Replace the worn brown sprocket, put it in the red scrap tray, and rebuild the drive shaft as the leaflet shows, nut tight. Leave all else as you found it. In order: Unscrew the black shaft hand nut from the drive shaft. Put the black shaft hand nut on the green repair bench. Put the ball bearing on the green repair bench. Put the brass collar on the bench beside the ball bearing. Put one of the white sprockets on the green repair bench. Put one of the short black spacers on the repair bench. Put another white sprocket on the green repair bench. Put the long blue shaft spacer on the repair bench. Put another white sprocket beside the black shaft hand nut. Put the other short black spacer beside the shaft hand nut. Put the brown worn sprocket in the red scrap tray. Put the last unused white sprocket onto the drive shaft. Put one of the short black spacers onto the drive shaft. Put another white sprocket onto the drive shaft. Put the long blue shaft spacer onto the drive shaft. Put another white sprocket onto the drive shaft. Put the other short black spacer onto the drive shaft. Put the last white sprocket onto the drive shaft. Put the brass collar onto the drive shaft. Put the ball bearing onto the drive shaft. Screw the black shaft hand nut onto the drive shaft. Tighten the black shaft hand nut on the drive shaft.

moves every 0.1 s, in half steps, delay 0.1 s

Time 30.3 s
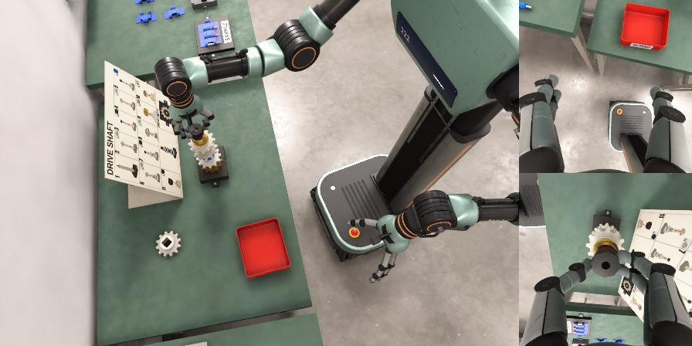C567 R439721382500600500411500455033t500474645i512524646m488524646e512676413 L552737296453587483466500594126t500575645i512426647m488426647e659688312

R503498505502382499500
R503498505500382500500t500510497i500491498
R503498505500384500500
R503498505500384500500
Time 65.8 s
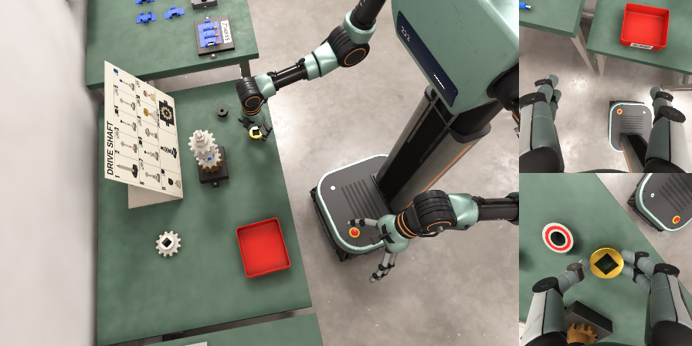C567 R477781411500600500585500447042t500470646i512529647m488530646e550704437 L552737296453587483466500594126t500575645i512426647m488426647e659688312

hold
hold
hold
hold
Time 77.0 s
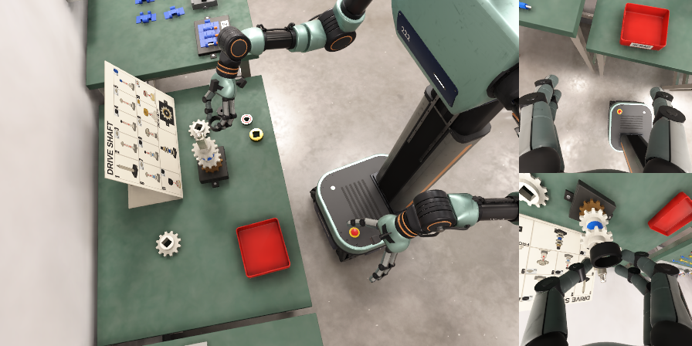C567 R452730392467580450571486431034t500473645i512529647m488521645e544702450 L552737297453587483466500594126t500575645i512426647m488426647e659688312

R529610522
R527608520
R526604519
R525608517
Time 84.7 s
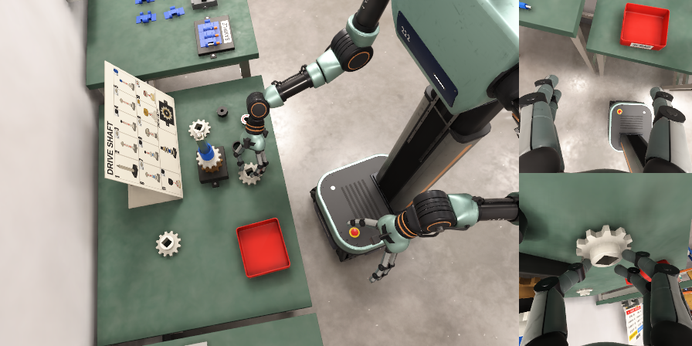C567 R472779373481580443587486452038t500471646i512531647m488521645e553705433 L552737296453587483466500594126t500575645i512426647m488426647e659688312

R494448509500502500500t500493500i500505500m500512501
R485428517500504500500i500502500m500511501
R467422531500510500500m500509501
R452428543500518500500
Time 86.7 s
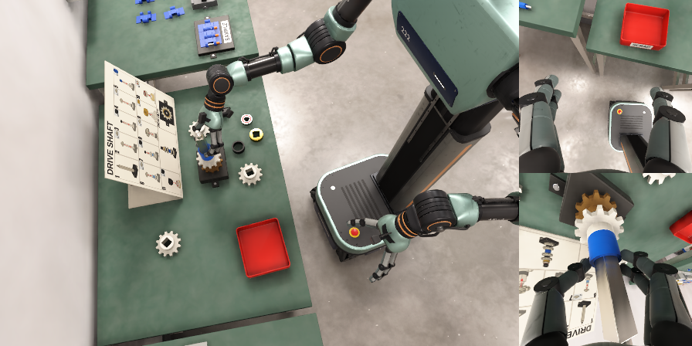C567 R439752382467580450572486432038t500471646i512529647m488525647e533698435 L552737297453587483466500594126t500575645i512426647m488426647e659688312

Rt500508497i500492497m500496498
Ri500492498m500496499
Rt500509498i500491498m500496499
Rt500508499m500498500
R503488501
R503472501i500490498
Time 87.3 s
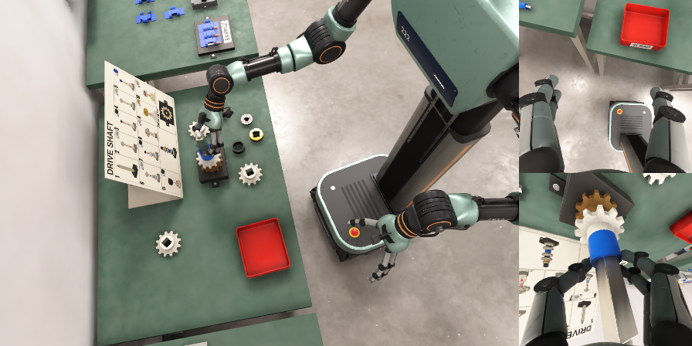C567 R438752382467580450572486432035t500473645i512529647m488521645e533698435 L552737297453587483466500594126t500575645i512426647m488426647e659688312

R502448499
R502426499
R502412499
R502406499
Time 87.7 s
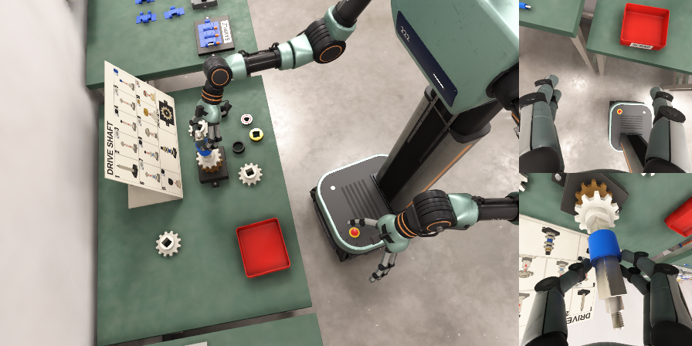C567 R438740382467580450571486431035t500473646i512528647m488521645e533698436 L552737297453587483466500594126t500575645i512426647m488426647e659688312

R503408501
R502404499
R503408501
R501414502
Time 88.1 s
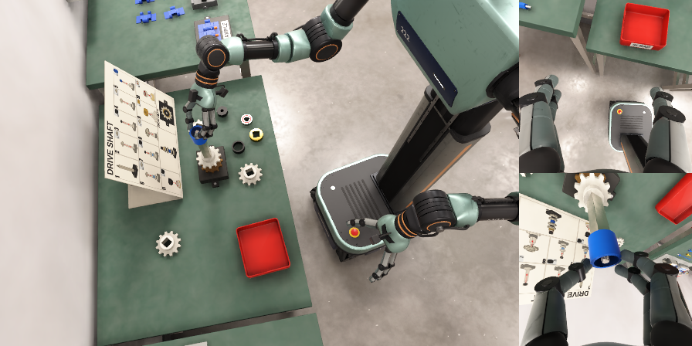C567 R439721382467580450571486431035t500473646i512528647m488521645e531697436 L552737297453587483466500594126t500575645i512426647m488426647e659688312

R505430511
R509456525
R513480542
R516496554
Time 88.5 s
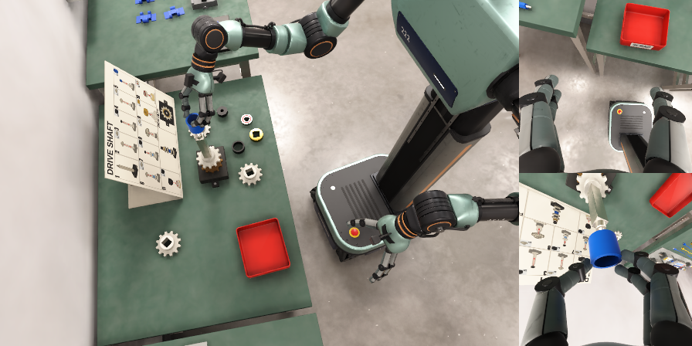C567 R440709385467580450571486431035t500473646i512529647m488521645e527695438 L552737296453587483466500594126t500575645i512426647m488426647e659688312

R515520557
R514548551
R515574545
R513590539
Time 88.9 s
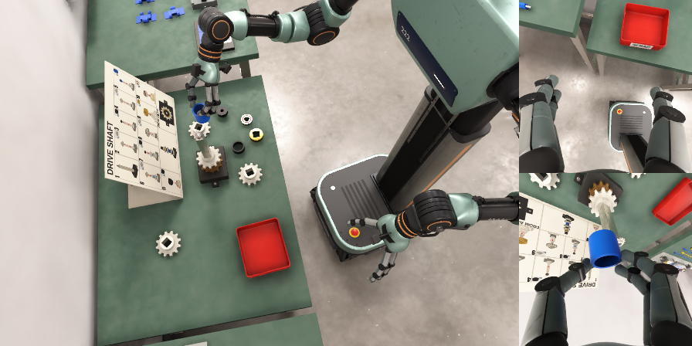C567 R442716396467580450571486431035t500473646i512529647m488521645e530696450 L552737297453587483466500594126t500575645i512426647m488426647e659688312

R512600537
R511604536
R512604537
R512604537
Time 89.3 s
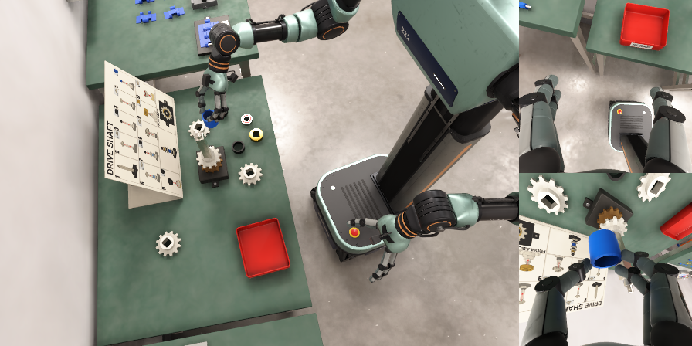C567 R444737403468580450572486432035t500473646i512529647m488521645e538698457 L552737296453587483466500594126t500575645i512426647m488426647e659688312

R513602535
R511604531
R509598525
R506590517
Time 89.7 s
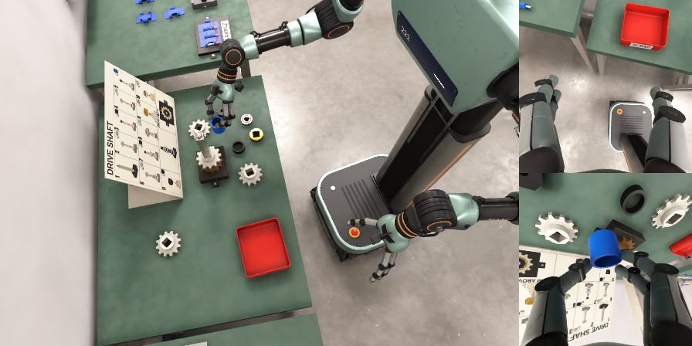C567 R446760411468580450572486432035t500473646i512529647m488521645e541700459 L552737297453587483466500594126t500575645i512426647m488426647e659688312

R505572508
R502554503
R501534502
R503520501
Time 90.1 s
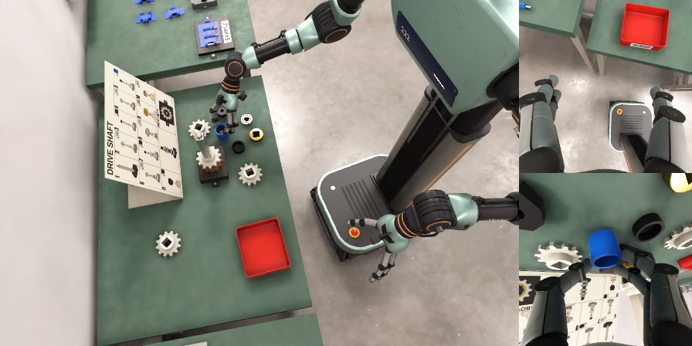C567 R447774412468580449572486432035t500473646i512529647m488521645e539700455 L552737297453587483466500594126t500575645i512426647m488426647e659688312

R503510501
hold
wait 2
R500496500t500504499i500495499
R500494500t500501500i500499500
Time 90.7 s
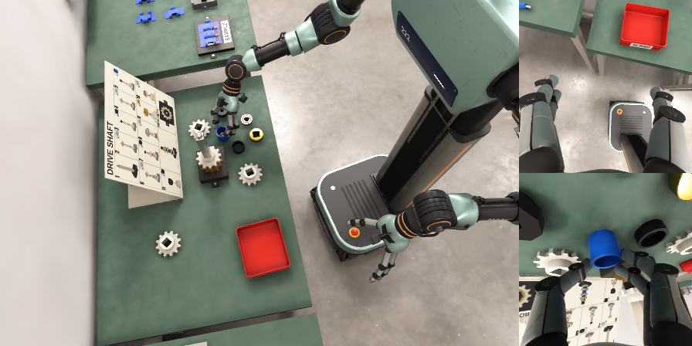C567 R447776412467580450572486432035t500473646i512529647m488521645e539700454 L552737297453587483466500594126t500575645i512426647m488426647e659688312

Rt500498500i500501500m500502500
R503492501t500497500i500502500m500503500
R503480501t500496500i500504500m500505500
R502464499t500492500i500507500m500511501
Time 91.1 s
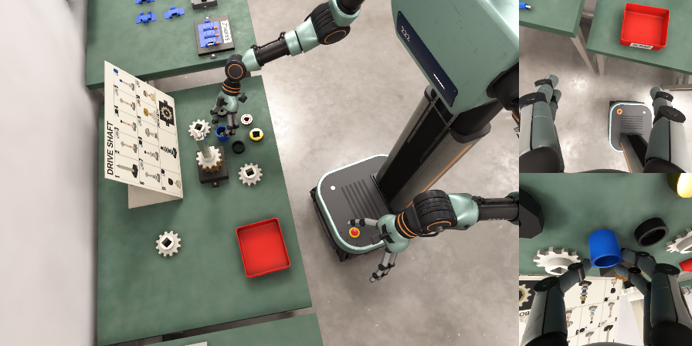C567 R447776412467580450572486432038t500471646i512531647m488522645e539700454 L552737297453587483466500594126t500575645i512426647m488426647e659688312

R504446488t500494500i500505500m500511501
R505432471i500502500
R507436448
R506452432
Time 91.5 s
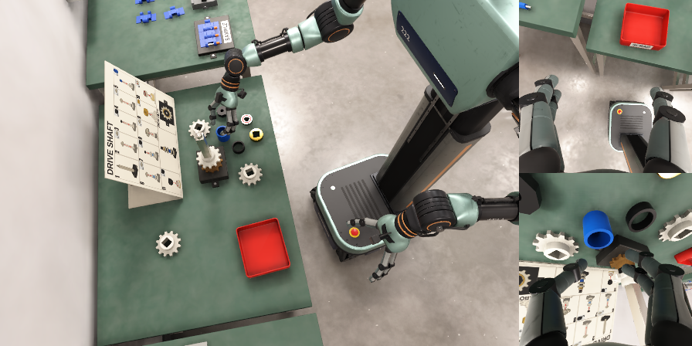C567 R447765409467580450572486431052t500465646i512536647m488532646e542700456 L552737297453587483466500594126t500575645i512426647m488426647e659688312

R501466421m500502501
R490478418
R475494428
R463508438t500505500i500495500m500495500
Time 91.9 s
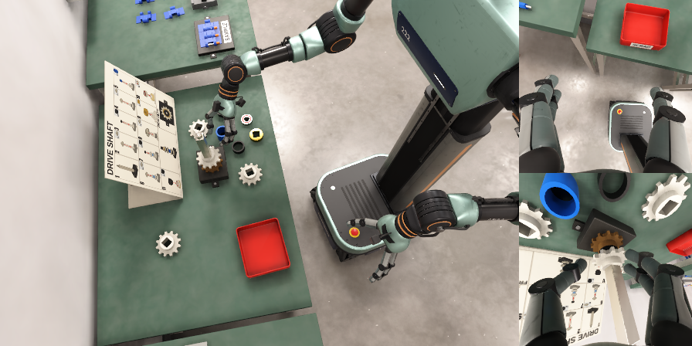C567 R447758394467580450572486431054t500464646i512535647m488535647e542702446 L552737296453587483466500594126t500575645i512426647m488426647e659688312

R465512456t500508500i500492500m500492500
R473512470t500504499i500497499m500497499
R487510484t500503500i500497500m500497500
R493508490t500505500i500494500m500494500
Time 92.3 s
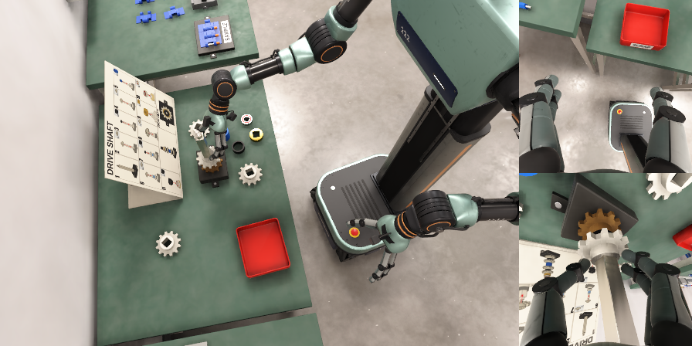C567 R440760383468580450572486432043t500470646i512530647m488530647e534698436 L552737296453587483466500594126t500575645i512426647m488426647e659688312

Ri500495500m500495500
R499500498t500499500i500499500m500495500
Rt500503499i500497499m500499499
Rt500507498i500494499m500498499
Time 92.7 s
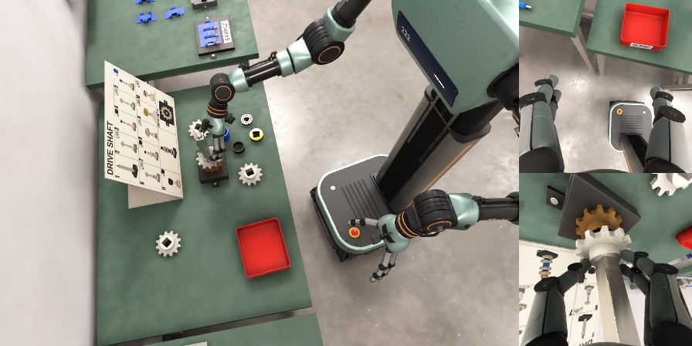C567 R439762382467580450572486432039t500471646i512529647m488526647e532697434 L552737297453587483466500594126t500575645i512426647m488426647e659688312

Rt500510497i500492498m500496498
hold
R502496499t500510498i500491498
R502480499t500509498m500498500
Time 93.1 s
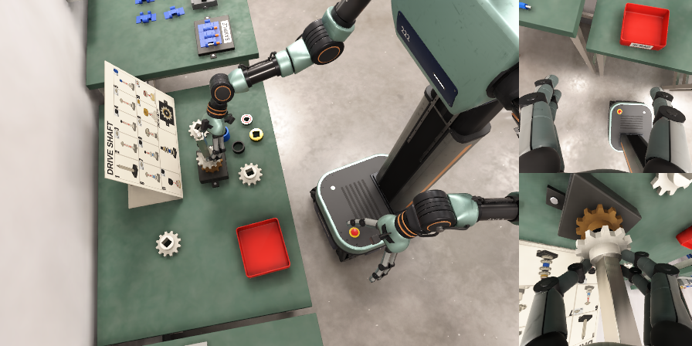C567 R438762382467580450572486432036t500472645i512529647m488522645e532697434 L552737297453587483466500594126t500575645i512426647m488426647e659688312

R502460499
R502434499
R502414499
R502404499
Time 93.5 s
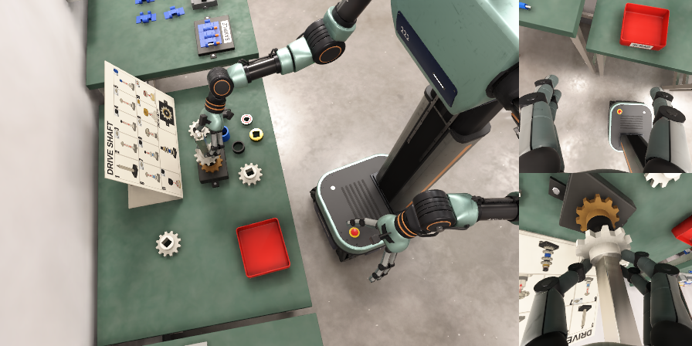C567 R438753382467580450571486431035t500472645i512529647m488520645e533698435 L552737297453587483466500594126t500575645i512426647m488426647e659688312

R502404499
R502404499
R501406497
R501402497
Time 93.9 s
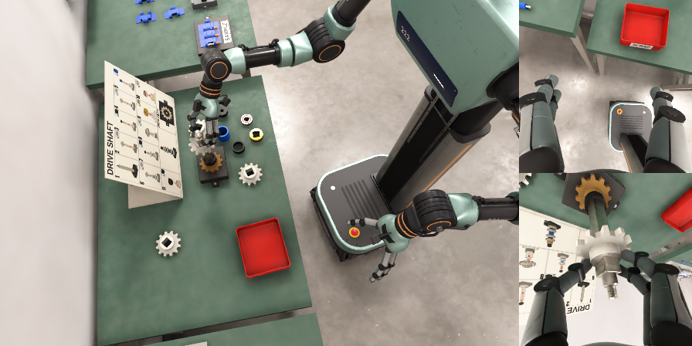C567 R439734382467580450571486431035t500472645i512529647m488520645e533698436 L552737297453587483466500594126t500575645i512426647m488426647e659688312

R502404499
R502418503
R500436512500502500500
R497458528500504500500
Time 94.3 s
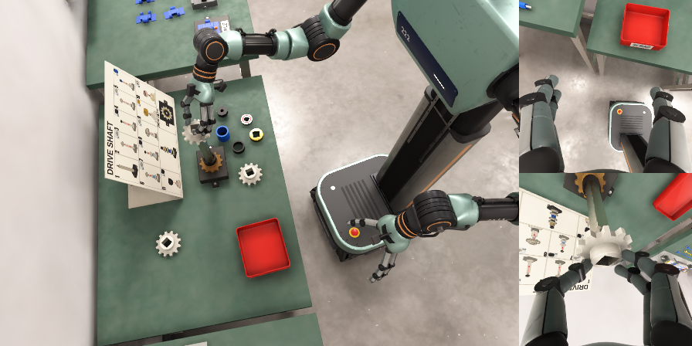C567 R438716382467580450571486431035t500473645i512530647m488520645e529696436 L552737296453587483466500594126t500575645i512426647m488426647e659688312

R493482548500508500500
R489504567500512500500
R489524579498516501500
R488546581498516501500
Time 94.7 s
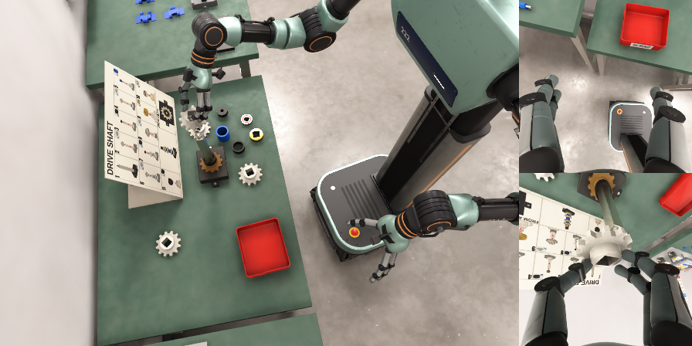C567 R436714393464580453566487426035t500473645i512530647m488520645e527695444 L552737296453587483466500594126t500575645i512426647m488426647e659688312

R488564581500518500500
R489574579500520500500
R489576579501520502500
R487578580501518502500
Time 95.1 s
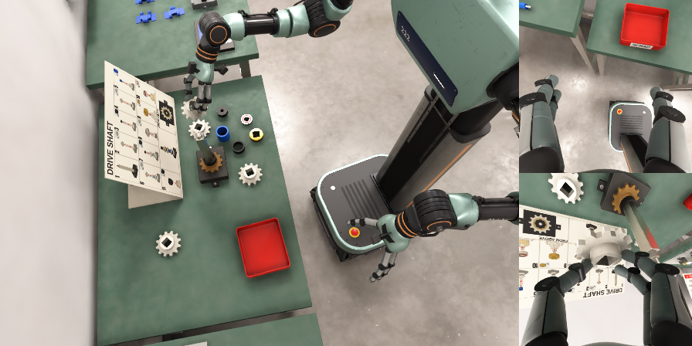C567 R433728410458580457556486418035t500473645i512530647m488520645e532696457 L552737297453587483466500594126t500575645i512426647m488426647e659688312

R488574577500518500500
R488574577500520500500
R487576580501520502500
R489576579501520502500
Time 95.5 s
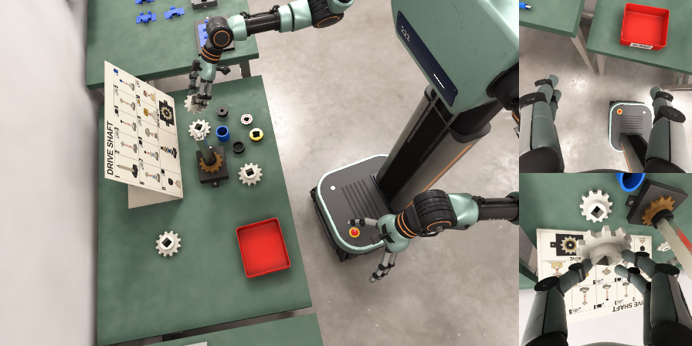C567 R430744426452580463544486411035t500473645i512530647m488520645e535695465 L552737297453587483466500594126t500575645i512426647m488426647e659688312

R489576579500520500500
R488580574500520500500
R489580567501518502500
R494580549501512502500
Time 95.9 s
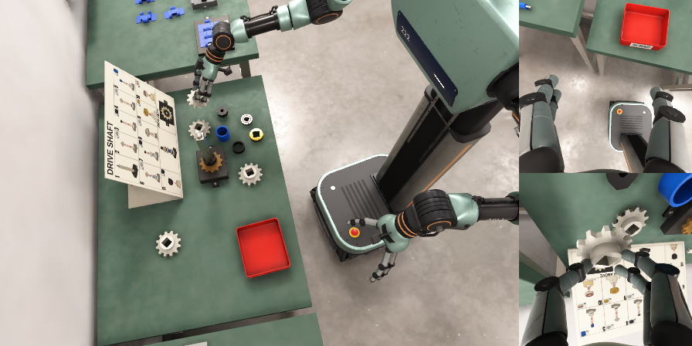C567 R426761442448580471532486406035t500473645i512530647m488520645e534694467 L552737297453587483466500594126t500575645i512426647m488426647e659688312

R497574528500506500500
R500562512
R502544503
R503526501
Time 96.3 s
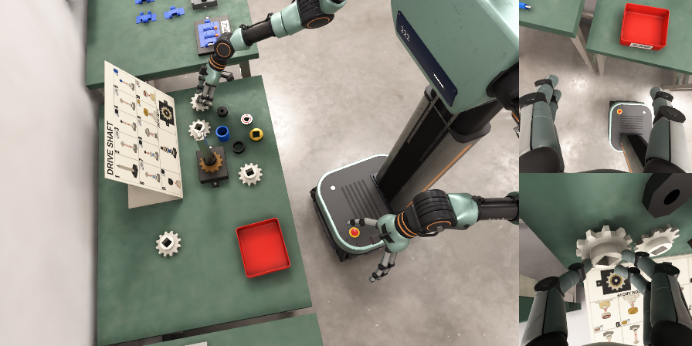C567 R425776448446580472528486405035t500473645i512530647m488520645e528692462 L552737297453587483466500594126t500575645i512426647m488426647e659688312

R503516501
hold
R502500499
hold
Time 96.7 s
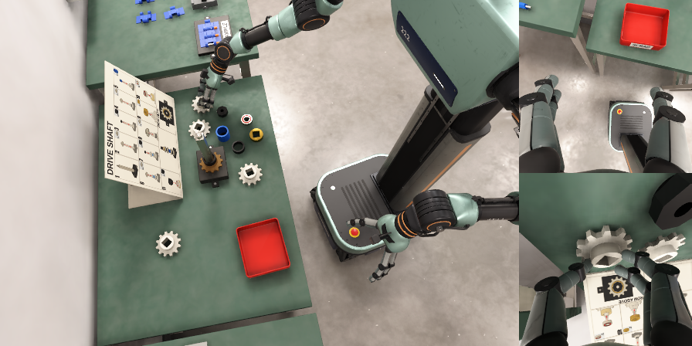C567 R425780448446580473528486405035t500473645i512530647m488520645e524691459 L552737297453587483466500594126t500575645i512426647m488426647e659688312

hold
R503496501t500506499i500492499
R503494501t500502500i500497500
R503494501t500499500i500501500m500501500
R501490502t500498500i500502500m500502500
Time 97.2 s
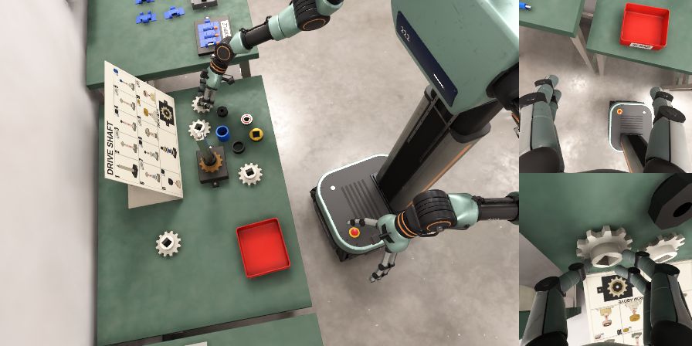C567 R426779448446580473528486405036t500473646i512531647m488520645e525691459 L552737297453587483466500594126t500575645i512426647m488426647e659688312

R502478499t500497499i500503499m500504500
R503464498t500496499i500504499m500505500
R508450487501498502500t500493500i500505500m500511501
R515442471500494500500i500502500m500510501
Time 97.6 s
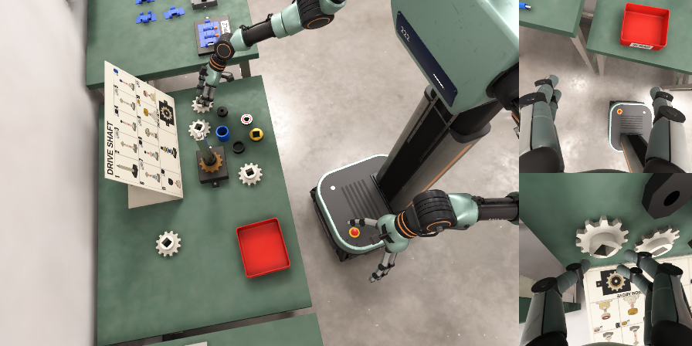C567 R426774448446580473528486405043t500469645i512534647m488524645e528692461 L552737297453587483466500594126t500575645i512426647m488426647e659688312

R525454443500484500500m500509501
R533470419500476500500
R540484403500472500500
R541488397500472500500
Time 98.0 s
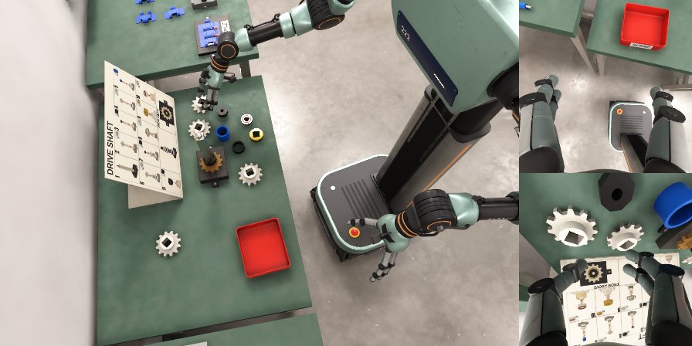C567 R431766434450580467539487409053t500465645i512536647m488534646e535696464 L552737297453587483466500594126t500575645i512426647m488426647e659688312

R544490395500470500500
R544490395498470501500
R544490395498470501500
R542492396500472500500
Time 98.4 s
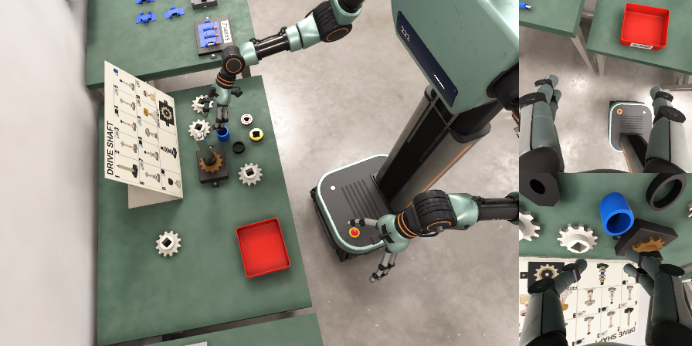C567 R440764412458580457558487419053t500464645i512536647m488534646e540700456 L552737297453587483466500594126t500575645i512426647m488426647e659688312

R531494401499474498500
R517498408499478498500
R491506423500486500500
R470512436t500504500i500496500m500496500
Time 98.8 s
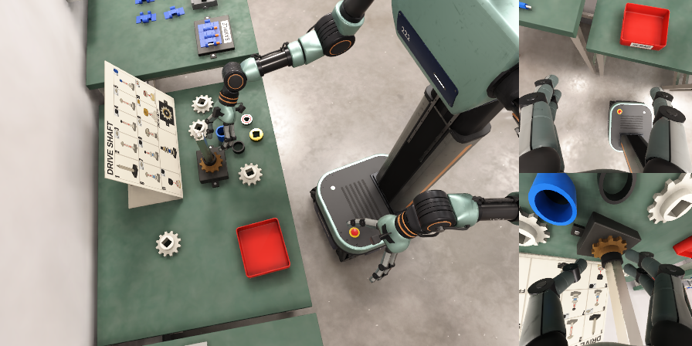C567 R446764392466580450571487430053t500464645i512536647m488534646e541702445 L552737296453587483466500594126t500575645i512426647m488426647e659688312

R466514455t500510500i500488500m500490500
R475512469t500503500i500497500m500498500
R484510482500500500500t500502500i500498500m500498500
R491508489t500504500i500495500m500496500
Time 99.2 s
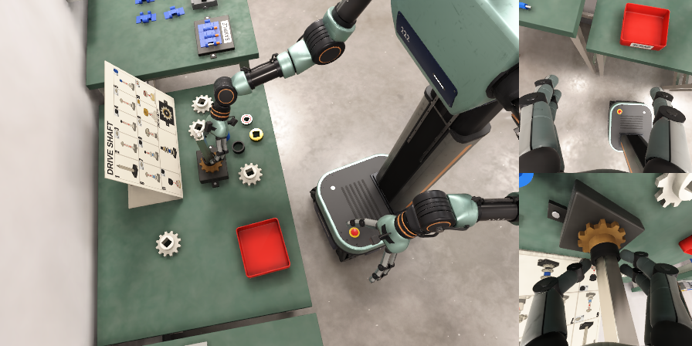C567 R439767383467580450571487431042t500470645i512529647m488529646e533698435 L552737296453587483466500594126t500575645i512426647m488426647e659688312

R498504497t500505499i500495499m500497500
Rt500507498i500493498m500495499
Rt500509498i500492498m500495499
hold
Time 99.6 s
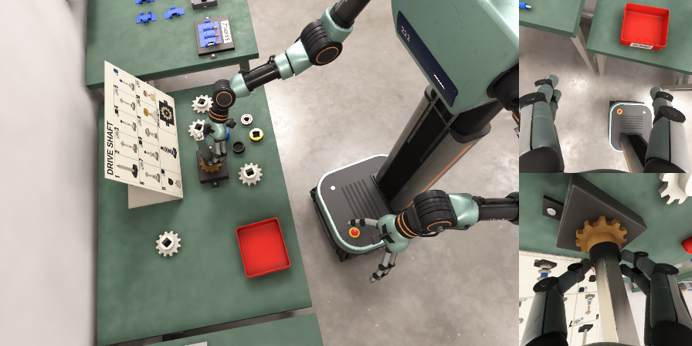C567 R438768382467580450571487431038t500472645i512529647m488526646e530696433 L552737297453587483466500594126t500575645i512426647m488426647e659688312

Ri500491498
Rt500508498m500498499
R502496499i500490498m500498500
R502480499m500499500
R502458499
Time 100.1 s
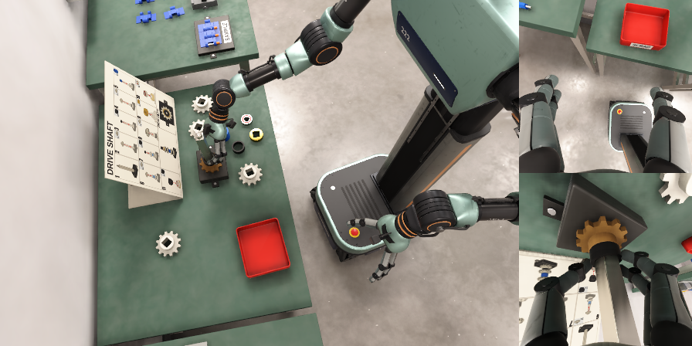C567 R438768382467580450571487431035t500473645i512529647m488522645e530696433 L552737296453587483466500594126t500575645i512426647m488426647e659688312

R502430499
R502412499
R502404499
R502404499
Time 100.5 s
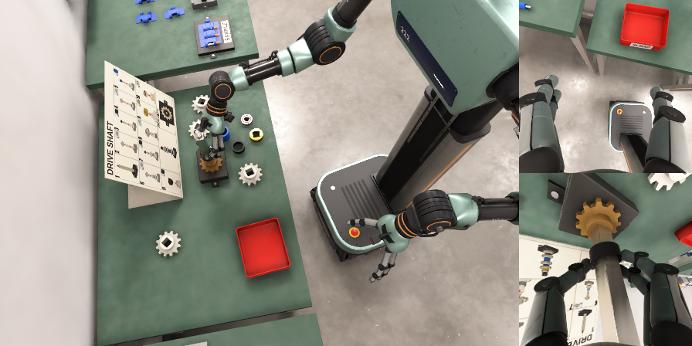C567 R438756382467580450571487431035t500473645i512529647m488521645e533698435 L552737297453587483466500594126t500575645i512426647m488426647e659688312

R502404499
R502402499
R502402499
R502402499
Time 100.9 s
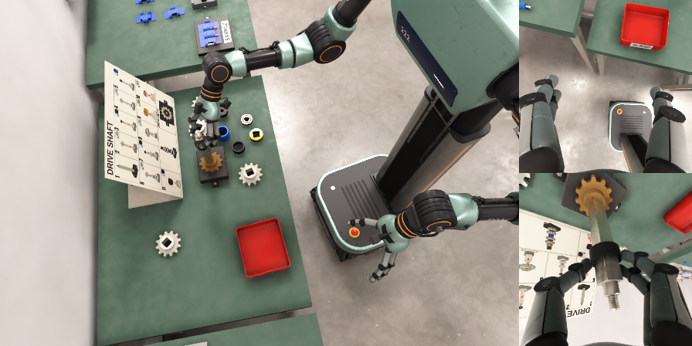C567 R438736382466580450571487431035t500473645i512529647m488521645e533698436 L552737297453587483466500594126t500575645i512426647m488426647e659688312

R503410501
R503424505
R507446522
R513470539500502500500
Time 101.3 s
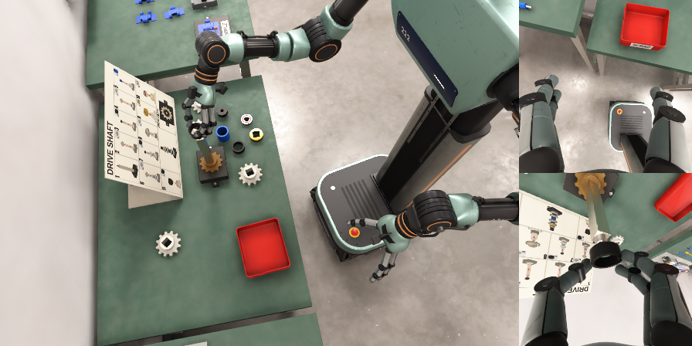C567 R439718382466580450571487431035t500473645i512529647m488521645e530696436 L552737296453587483466500594126t500575645i512426647m488426647e659688312

R521494558500506500500
R524512570500508500500
R526538581499508498500
R528562584497508499500
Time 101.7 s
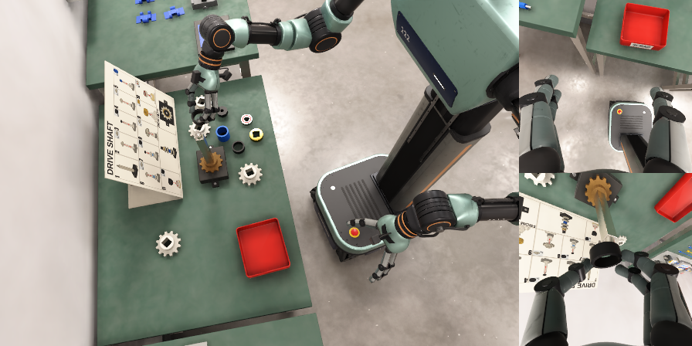C567 R442716393465580452569487428035t500473645i512529647m488521645e532697447 L552737296453587483466500594126t500575645i512426647m488426647e659688312

R527574582498508501500
R527578582500510500500
R527576578500510500500
R527578578500510500500
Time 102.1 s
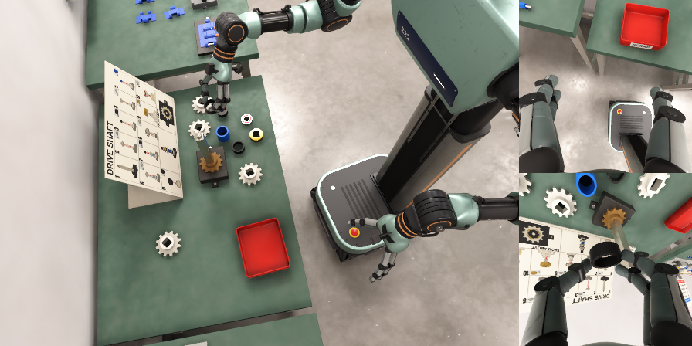C567 R447730410462580454564486424035t500473645i512529647m488521645e542698466 L552737297453587483466500594126t500575645i512426647m488426647e659688312

R528580580501510502500
R527578582501510502500
R528576580500510500500
R529580581500510500500
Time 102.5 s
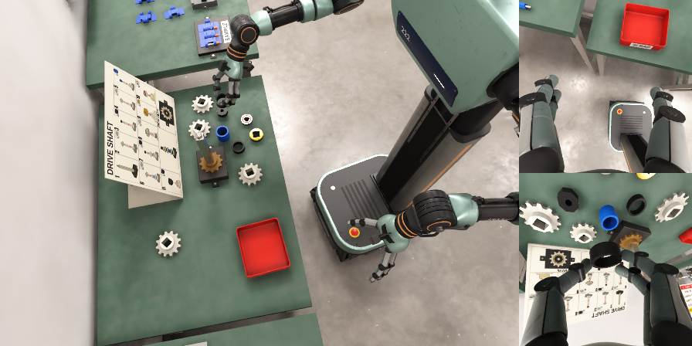C567 R452747427458580456558487420035t500473645i512529647m488521645e551695479 L552737297453587483466500594126t500575645i512426647m488426647e659688312

R526580576500510500500
R524582570500510500500
R519584555
R513582535501504502500
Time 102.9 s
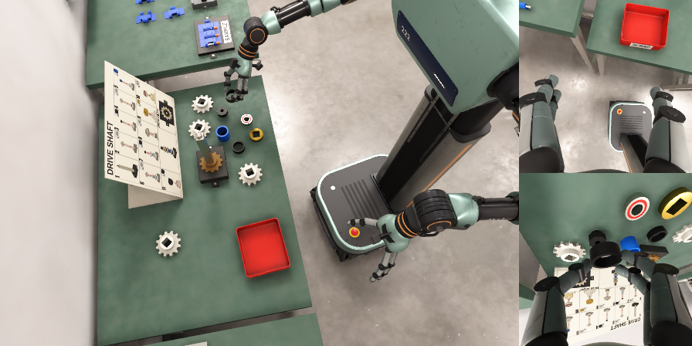C567 R457764443456580459553486416035t500473645i512529647m488521645e556693484 L552737297453587483466500594126t500575645i512426647m488426647e659688312

R505566516
R503548505
R502530499
R502518499
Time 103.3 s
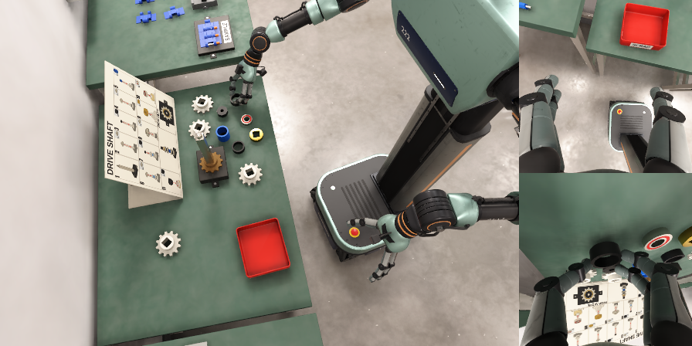C567 R458779448455580460551487415035t500473645i512529647m488521645e555696479 L552737297453587483466500594126t500575645i512426647m488426647e659688312

R502506499
hold
R503500501
hold
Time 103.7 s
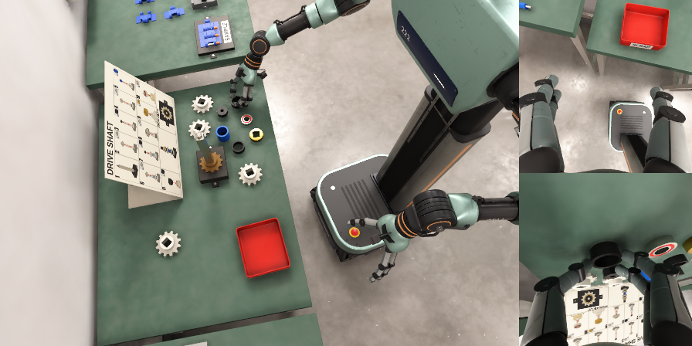C567 R458782448454580460551487415035t500473645i512529647m488521645e554696477 L552737297453587483466500594126t500575645i512426647m488426647e659688312

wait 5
R500498500
hold
hold
R502498499
R502496499t500504499i500495499
Rt500501500i500499500
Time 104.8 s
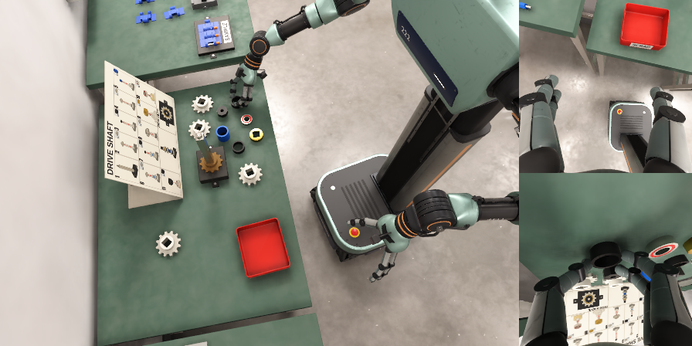C567 R458782448455580460551487415035t500473645i512529647m488521645e554696477 L552737297453587483466500594126t500575645i512426647m488426647e659688312

R503494501t500498500i500501500m500502500
Rt500497500i500502500m500503500
R500488500t500496500i500504500m500505500
R500474500t500493500i500507500m500510501
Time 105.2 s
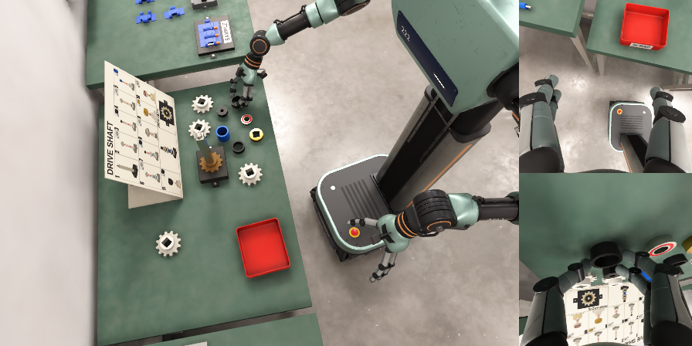C567 R459781448455580460551487415038t500471645i512531647m488523645e555696477 L552737297453587483466500594126t500575645i512426647m488426647e659688312

R500458493i500504500m500510501
R498446482500498500500m500508501
R494448461499494498500
R488462434500490500500m500503500
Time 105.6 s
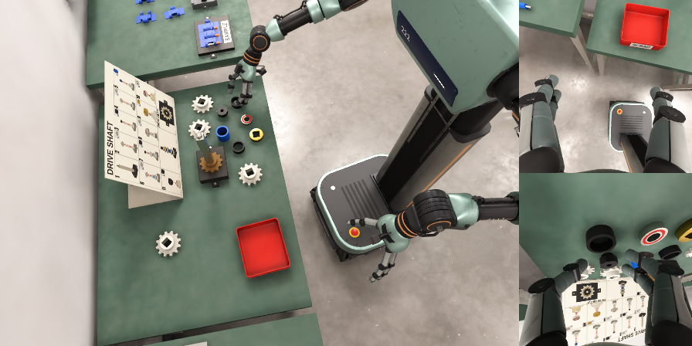C567 R458774446455580460552487415052t500465645i512535647m488532646e556695481 L552737297453587483466500594126t500575645i512426647m488426647e659688312

R483480411500488500500
R480490396500486500500
R479494390500484500500
R480494392500484500500
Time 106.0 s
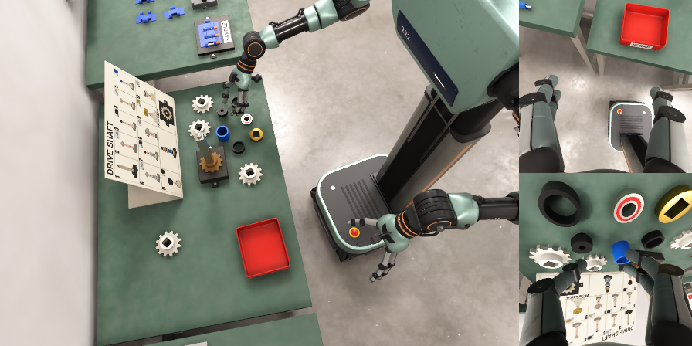C567 R455769429458580457558487420054t500464645i512535647m488535646e553699472 L552737297453587483466500594126t500575645i512426647m488426647e659688312

R480492392500484500500
R482494395500486500500
R479496397500486500500
R472500401500488500500
